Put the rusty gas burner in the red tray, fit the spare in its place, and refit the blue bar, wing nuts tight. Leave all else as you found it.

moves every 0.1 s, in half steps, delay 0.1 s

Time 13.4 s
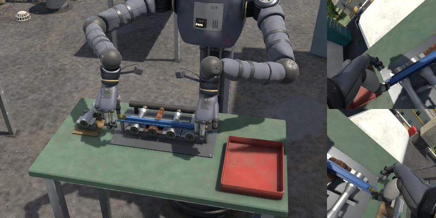C536 R452705526504598518478519404048t515511625i524573625m506574625r490540566l478539560e426655616 L529704508504598518524481595049t515489625i523426625m506426625r490460566l479461560e606674549

R500500484506500499500t500516498 L503502481506498499500t500481498
R500502482510500499500t501519498 L503502481512498498500t500479497
R502504482514500498500t501520498 L503504479514500496500t499477497
R504504483516500496500t502521497 L505506479516500496500t498478496
R506504485520500495500 L506506483518500496500t498482496
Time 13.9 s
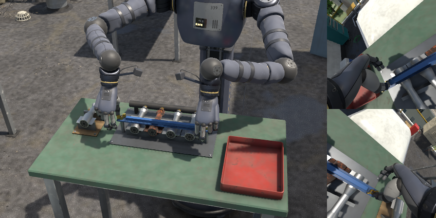C536 R452705525505597525478526406039t513520624i524573625m506574625r490540566l478539560e430654611 L529705506506597525523474594037t518478624i523426625m506426625r490460566l479461560e603672548

R507504489522500495500 L507506491520500495500t497492498
R509504493520500495500t503502500 L507504495520500495500t499505501
R508504497516500498500t500492502 L508502497516500496500t500513503
R512500496510500499500t499488502 L510498497510500499500t500513503
R516496496t499488502 L514496498t500511502
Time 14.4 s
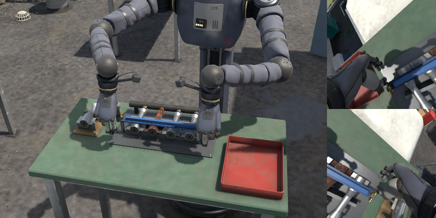C536 R454706523509591540479541411029t515530623i524573625m506574625r490540566l478539560e437653603 L531706504510591540522459588030t515471623i523426625m506426625r490460566l479461560e599670547

R518492502t500488502 L519492503t499511501
R519488509t501489501 L519490509t497512501
R516486516t501488501 L516492516t496514501e520496499
R512490516t500498500 L513494518t496517502
R508496515t500502500 L507496521t499518502
